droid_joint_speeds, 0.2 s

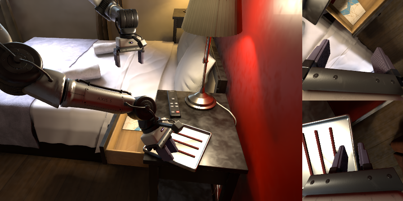R joints 40 21 -63 49 15 -44 67, 645 -279 41, 54 -19 -82, -34 -94 0, 26. L joints 39 27 -64 102 -131 90 7, 443 79 185, 1 -12 -99, -83 -56 6, 94. Torso joints 445. Camera 659 -754 557, -12 82 -56, 99 14 -1

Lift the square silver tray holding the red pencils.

[0.00, -0.06, 0.00, -0.14, -0.01, 0.09, -0.01, 0.72, 0.00, 0.00, 0.00, 0.00, 0.00, 0.00, 0.00, 0.00, 0.000]
